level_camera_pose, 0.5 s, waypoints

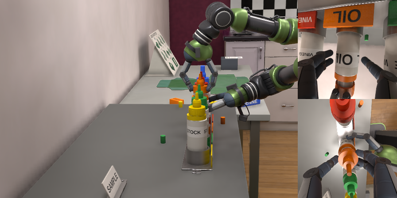R 155 308 1421, 4 100 -1, 99 -4 -14, 38, tips 0 -27 145, 12 27 146, -12 28 146. L 163 379 1417, -85 37 37, -40 0 -92, 69, tips 0 44 146, 12 -43 147, -12 -43 147. Base. Camera 483, -1 23 97, 100 3 0
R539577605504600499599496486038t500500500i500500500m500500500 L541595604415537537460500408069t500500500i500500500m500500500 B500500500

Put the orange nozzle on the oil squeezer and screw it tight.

R539579605503600500597497478023t500512497i500489497m500489497 L541595604415537537460500408064t500496500i500504500m500504500 B501499500
